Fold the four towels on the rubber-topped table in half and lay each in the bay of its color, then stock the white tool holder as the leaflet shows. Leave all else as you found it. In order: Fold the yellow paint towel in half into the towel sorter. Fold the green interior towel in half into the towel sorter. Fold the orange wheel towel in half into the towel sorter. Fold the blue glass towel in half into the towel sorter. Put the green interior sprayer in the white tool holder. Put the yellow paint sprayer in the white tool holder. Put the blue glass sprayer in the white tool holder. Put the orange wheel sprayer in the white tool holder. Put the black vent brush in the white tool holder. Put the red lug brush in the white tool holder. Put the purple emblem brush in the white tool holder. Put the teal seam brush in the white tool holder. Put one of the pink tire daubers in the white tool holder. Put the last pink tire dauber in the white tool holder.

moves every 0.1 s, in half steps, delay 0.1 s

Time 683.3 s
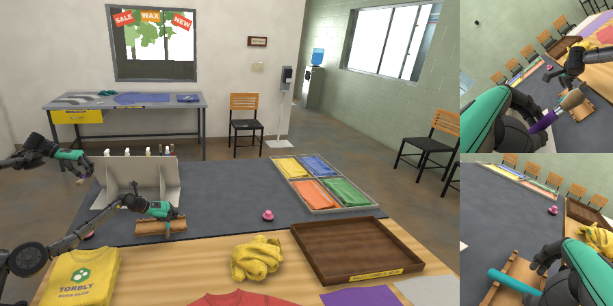C524 R437687488515594531596479518033t515523624i523572625m506571625r490540566l479539560e355658401 L356637493537593504408537490010t516465624i524439625m506440624r490457556l478459551e266645544

R500518500
R498516499
R499514497
R501512498
R500512500
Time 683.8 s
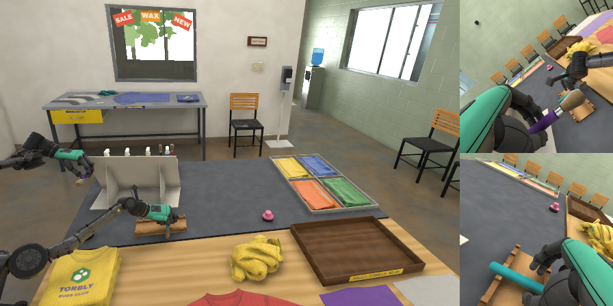C524 R437691488514594531596479518033t515523624i523572625m506571625r490540566l479539560e354659401 L356637493537593504408537490010t516465624i524440625m506440624r490457556l478459551e266645544

R500510500
R500508500
hold
R500502500
hold
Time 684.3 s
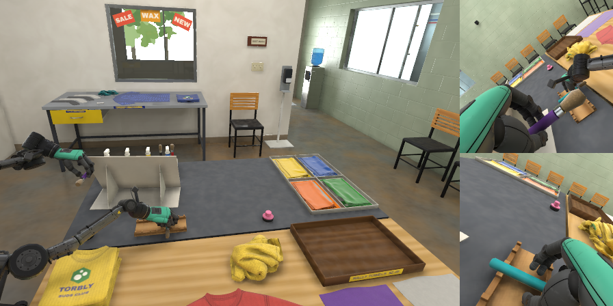C524 R437693488515594531596479518033t515523624i523572625m506571625r490540566l479539560e354660401 L356637493537593504408537490010t516465624i524440625m506440624r490457556l478459551e266645544

hold
hold
Lt499489496m500504498
Rt500502500i500498500m500498500
Rt500503500i500499500m500499500
Rt500508499i500497500m500497500r500500498l500500498
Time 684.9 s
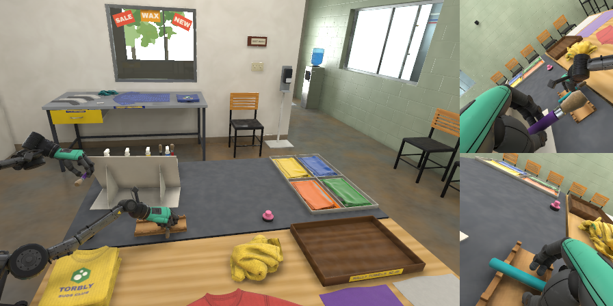C524 R437693488514594531596479518032t515524624i523571625m506570625r490540566l479539560e353660401 L356637493537593504408537490010t515464623i524440625m506439624r490457556l478459551e266645544

Rt500501500i501500500m500500501r500500501l500499500
Rt500504499i500497499m500497499r500500499l500500499 Lt501490497m500506498
Rt500499501i500498500m500498500r500500501l500500501
Rt500501500i500499500m500499500
Rt500505499i500498500m500498500r500500499l500500499
Rt500503500i500497500m500496500r500500501l501500500
Ri500496500r500500501
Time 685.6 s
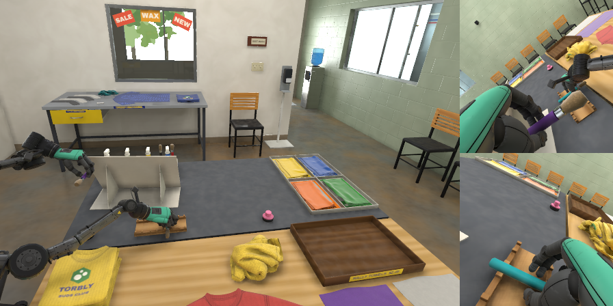C524 R437693488514594531596479518023t515529624i524567625m506567625r490540565l479539559e353660401 L356637493537593504408537490010t515464624i524440625m506439625r490457556l478459551e266645544

Rt500498500i500501500m500501500r500500501l500500501
Rt500504499i500499500m500498499r500500499l500500499
Rt500501500m500498500r499500500l500500501
Rt500502501i500496501m500496501r500500501l500500501
Ri500496500r500500501
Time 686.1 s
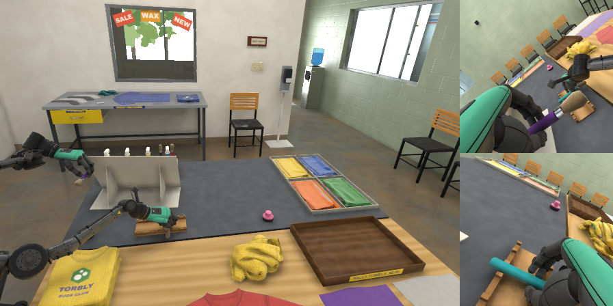C524 R437693488514594531596479518016t515532623i524564625m506563625r490540566l479539559e353660401 L356637493537593504408537490010t515464624i524440625m506439625r490457556l478459551e266645544

Rt500502500i500499500m500499500r501500500l500500499
Rt500508498i500496499m500496498r500500498l500500498
Rt501512496i499495498m500494497r500500497l501500497
Ri499494498r500500497
Rt501511497m499494498r500500497l501501497
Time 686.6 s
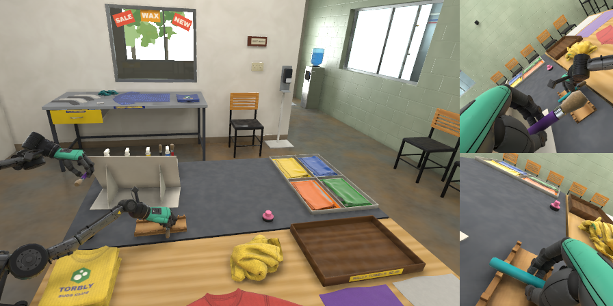C524 R437693488514594531596479518011t515534624i524561625m507560625r490540565l479539558e353660401 L356637493537593504408537490010t515464624i524440625m506439625r490457556l478459551e266645544

Rr500500497
Rr500500497l501501498
Rr500500497l500500498
hold
Rr500501497l500500498
hold
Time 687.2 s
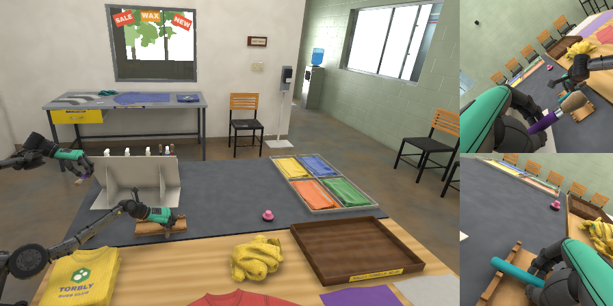C524 R437693488514594531596479518011t515534624i524561625m506560625r490540559l479540553e353660401 L356637493537593504408537490010t515464624i524440625m506439625r490457556l478459551e266645544

hold
R498496499r499501499l500501499 Lt502490497
R498494499
R500490500
R500486500r500501499l500501499
R500484500
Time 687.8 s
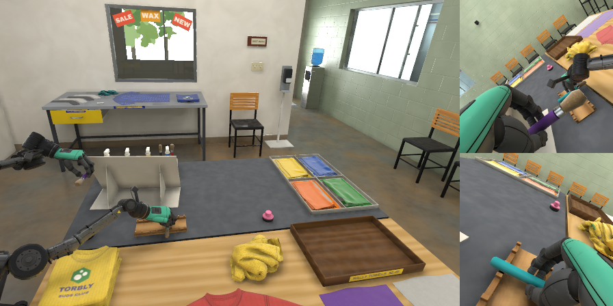C524 R437692488514594531596479518011t515534624i524561625m506560625r490542557l478541552e354660401 L356637493537593504408537490010t516465624i524440625m506439624r490457556l478459551e266645544

R501480498
R500478500
R498478499
R498480499
R501482498
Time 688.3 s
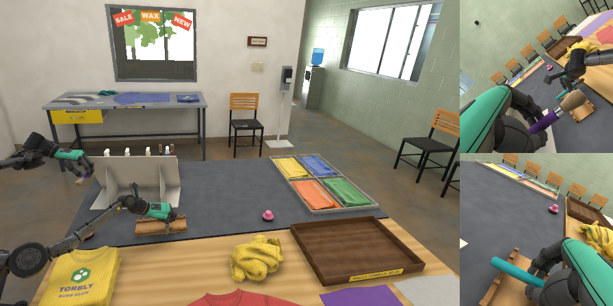C524 R437688488515594531596479518011t515534624i524561625m506560625r490542556l478542551e354658401 L356637493537593504408537490010t516465624i524440625m506439624r490457556l478459551e266645544

R500484500
R500486500e505488498
R498488499
R501492498
hold
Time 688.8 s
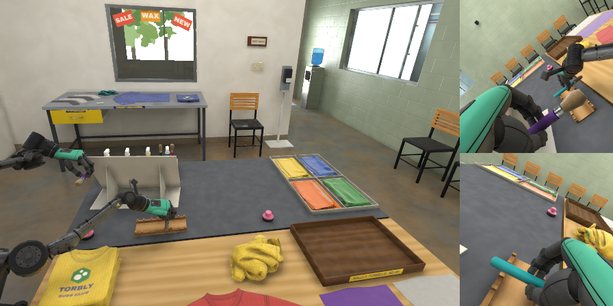C524 R437684487515594531596479518011t515534624i524561625m506560625r490542556l478542551e355656400 L356637493537593504408537490010t516465624i524440625m506439624r490457556l478459551e266645544

R499498502
hold
R498498499
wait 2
R499496497
R496492494499500497500
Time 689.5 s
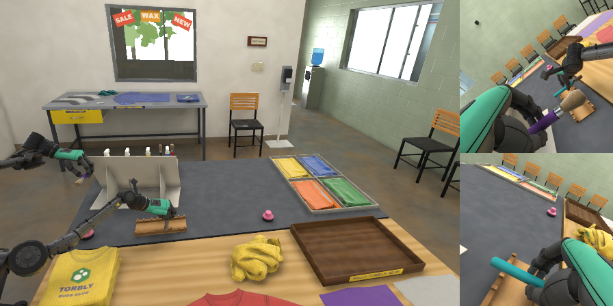C524 R437683488514594531596479518011t515534624i524561625m506560625r490542556l478542551e355656400 L356637493537593504408537490010t516465624i524440625m506439624r490457556l478459551e266645544

R494484489497498497500
R493480482497498497500
R492474477495498496500
R489470474495496496500
R486466470493494495500
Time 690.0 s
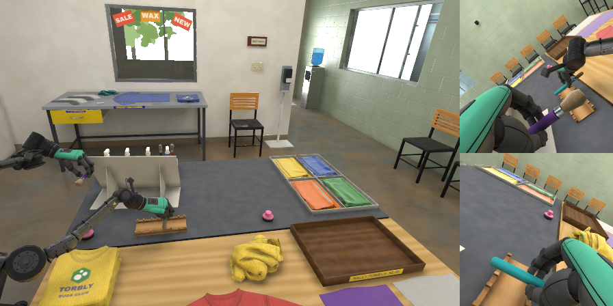C524 R435679484517594529595477520011t515534624i524561625m506560625r490542556l478542551e356657396 L356637493537593504408537490010t516465624i524440625m506439624r490457556l478459551e266645544

R485464468493494495500
R483462467494494493500
R484462465492494492500
R484462465492494492500t500511496i499494498m500495498
R484462465492494492500
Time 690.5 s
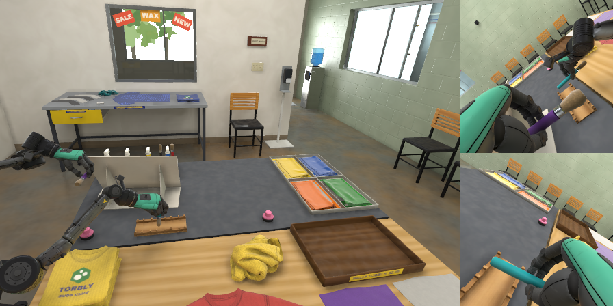C524 R431670475521595524592473527011t515534624i524561625m506560625r490542556l478542551e358658387 L356637493537593504408537490010t516465624i524440625m506439624r490457556l478459551e266645544

R483466467492494492500
R485468470493494495500
R485470470492494494500
R483470469492494492500
R481470468490494492500e504488465 Lt500490497i499506498m500505498
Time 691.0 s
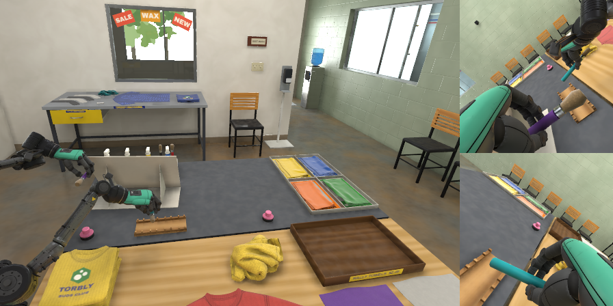C524 R427661467526595518589469534011t515535624i523561625m506560625r490542556l478542551e359657378 L356637493537593504408537490010t516465624i524440625m506439624r490457556l478459551e266645544

R480468465489492491500
R479466463489490489500
R475468461489490489500
R473468461488490488500
R475466461488490488500
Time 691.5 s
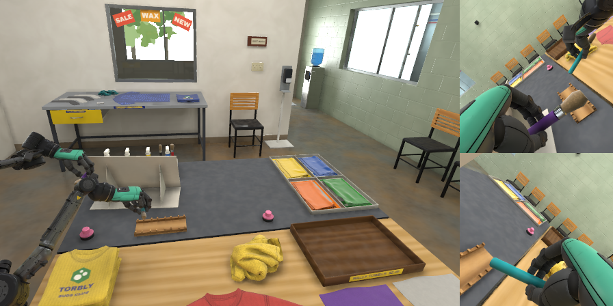C524 R421653457534593512583464544011t515534624i523561625m506560625r490542556l478542551e359654368 L356637493537593504408537490010t515465624i524440625m507439624r490457556l478459551e266645544

R474466459488490488500
R474466459488490488500
R474468459486490487500
R473468461486490487500
R473468461488490488500
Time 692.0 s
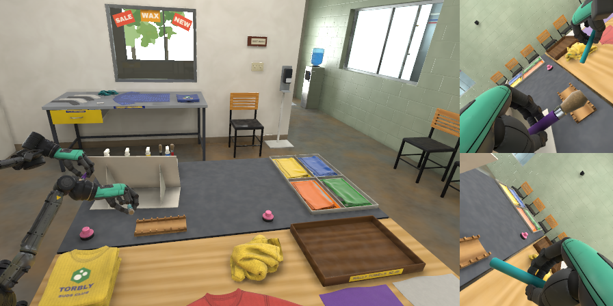C524 R414644446544590504573461556011t515534624i523561625m506560625r490542556l478542551e358651358 L356637493537593504408537490010t515465624i524440625m507439624r490457556l478459551e266645544

R475470461488490488500
R476474464488490488500
R475474466489492489500e490480461
R476476468489492489500
R480478470489492489500
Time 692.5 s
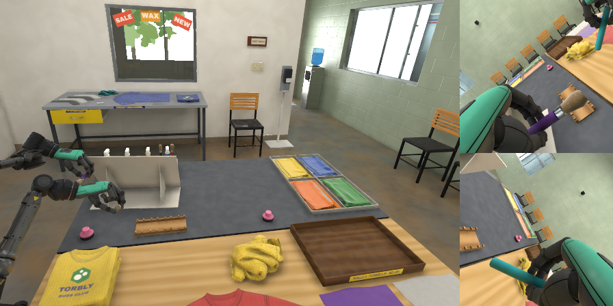C524 R407636436554584499563461567011t515534624i523561625m506560625r490542556l478542551e356646347 L356637493537593504408537490010t515465624i524440625m507439624r490457556l478459551e266645544

R483480473490494492500
R484482476492494494500
R486486481493494495500
R489490485495496496500
R491492490497498497500
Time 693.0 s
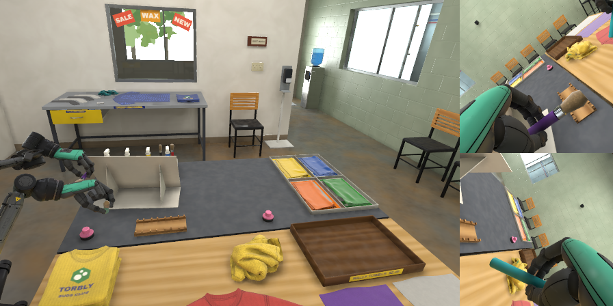C524 R403631429560580495556462574011t515535624i523561625m506560625r490542556l478542551e353643340 L356637493537593504408537490010t515465624i524440625m507439624r490457556l478459551e266645544

R496494494499498497500
R499496497
hold
hold
B497501497
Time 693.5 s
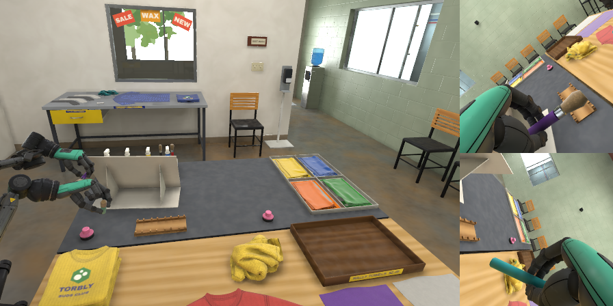C524 R402629428562578496554462575011t515535624i523561625m506560625r490542556l478542551e352642338 L356637493537593504408537490010t515465624i524440625m507439624r490457556l478459551e266645544

B490506488
B479512475
B469518462
B460524452
B454528444
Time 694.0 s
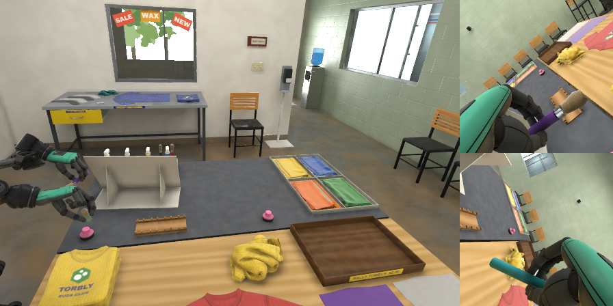C524 R391630415561579490560462570011t515535624i523561625m506560625r490542556l478542551e336642332 L350637485537593501407537498010t515465624i524440625m507439624r490457556l478459551e265645543

B451530439
B450531438
B452530440
B456527445
B463522454
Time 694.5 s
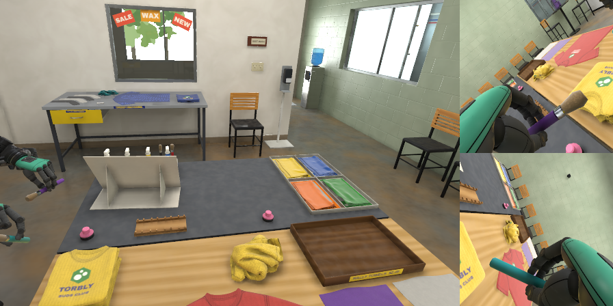C524 R355629389558578477574462555011t515535624i523561625m506560625r490542556l478542551e285642320 L331636466537593493409537519010t515465624i524440625m507439624r490457556l478459551e262645542

B471517465
Rt502511497 B482510477
B492504490
B498503498
B498507499
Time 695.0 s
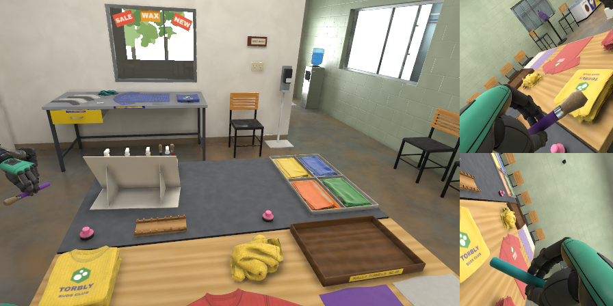C524 R339629381555578471579462548011t515534624i523561625m506560625r490542556l478542551e258642318 L323636459536593490411537527010t515465624i524440625m507439624r490457556l478459551e261645541

B497512498
R492494506498500500500 B496516497
B494521496
Lt502489497i499505499 B493526495
B492530493
